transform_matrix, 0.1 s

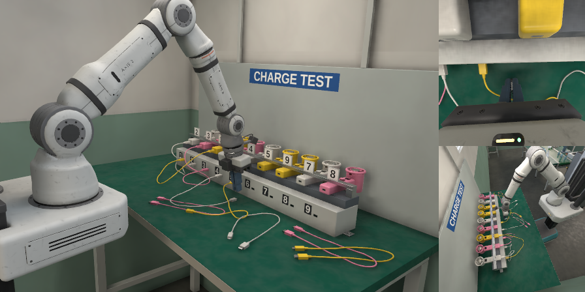R 607 -73 47, 18 -2 -98, -12 -99 -1, 4. Base. Camera -308 -822 472, 72 66 -23, 68 -73 2
matrix: 0.977 -0.117 0.180 0.607 -0.116 -0.993 -0.016 -0.073 0.180 -0.005 -0.984 0.047; gripper: 0.004
base: 0.000 0.000 0.000

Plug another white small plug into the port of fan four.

matrix: 0.977 -0.113 0.179 0.605 -0.112 -0.994 -0.016 -0.072 0.180 -0.005 -0.984 0.047; gripper: 0.007
